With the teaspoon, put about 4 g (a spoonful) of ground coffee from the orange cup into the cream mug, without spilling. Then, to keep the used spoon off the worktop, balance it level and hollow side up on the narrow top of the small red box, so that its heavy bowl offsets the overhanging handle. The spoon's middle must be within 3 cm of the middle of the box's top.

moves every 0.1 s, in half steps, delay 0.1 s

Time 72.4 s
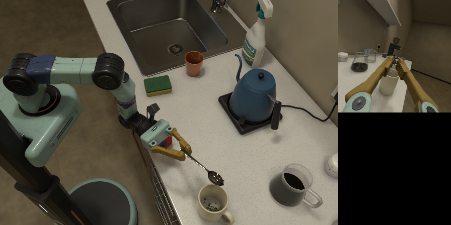C554 R510672338570475433431498428008e462636378

R498498489500502500500
hold
hold
hold
hold
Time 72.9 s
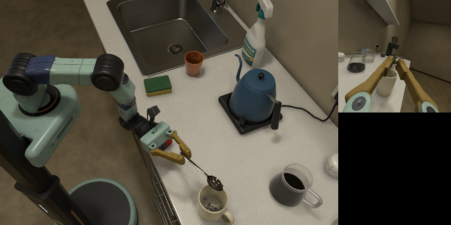C554 R510671336569475432429499429008e462636376

hold
R503514498506500503500
R508528498514500508500
R508534498516500512500
R507532496518502511500
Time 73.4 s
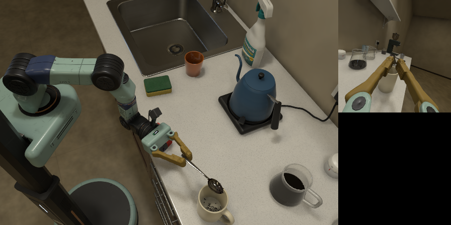C554 R511675335570482431429501429008e462636377

R509532495518502511500
R509530495519502510500
R510526497529506502500
R511520498538510494500
R512510500544516484500
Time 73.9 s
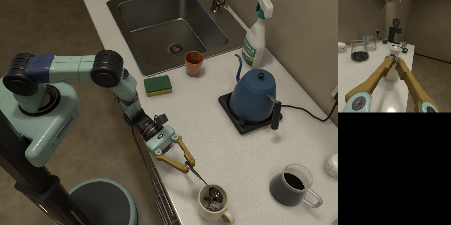C554 R514683334567501426427512433008e461634378

R509500499549522476500
R507498500551526473500
R507496500548528472500
R505496501545528467500
R504498502541530463500
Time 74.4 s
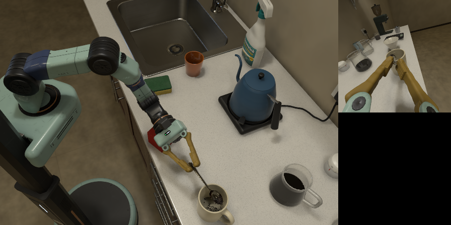C554 R516683334552521418423554465008e460627382

R503498501540530461500
R502498499538530462500
R502496499538530462500
R502496499540530461500
R502496499540530461500
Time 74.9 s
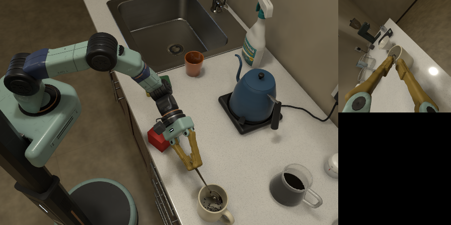C554 R517683334539536415446584511008e459625383

R500496500538530462500
R500496500538530462500
R501498497538530462500
R501498497534526467500
R501498497527520475500
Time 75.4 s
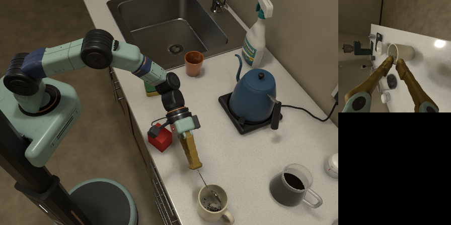C554 R517682334532552421487585551008e458621381

R500498500515512487500
R500498500504504495500
hold
hold
R497494502484488509500
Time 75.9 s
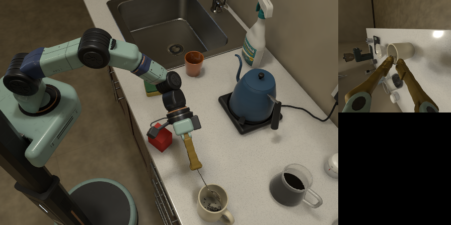C554 R517682334531557424498580559008e457619379

R494486506469478518500
R495480507458474524500
R494480506456474528500
R492482507454476529500
R491484508454478529500
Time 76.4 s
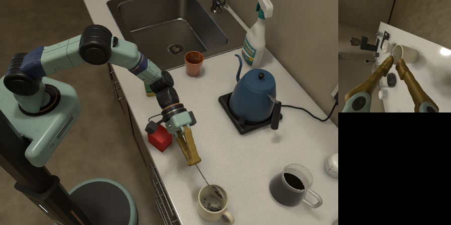C554 R516678335538539416472591529008e457619382

R483486519455478530500
R474490531457478534500
R457498550461476536500
R444506567465474539500
R437510578468474541500
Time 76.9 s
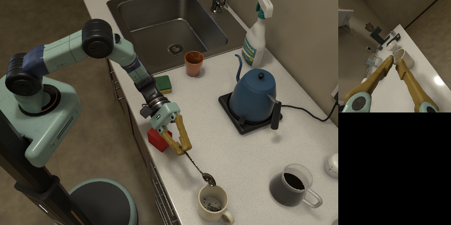C554 R508676344549519415442580485008e457619389

R432512583468474541500
R430514582466474541500
R430514582463476540500
R431512581462476538500
R431514581461476536500
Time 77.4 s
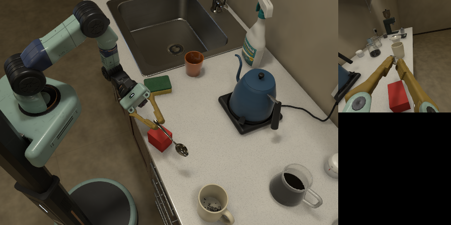C554 R490679367564514424427544447008e450619407

R431514581460478535500
R434512577461480532500
R448510562468484525500
R465508543478490517500
R481506520490496510500
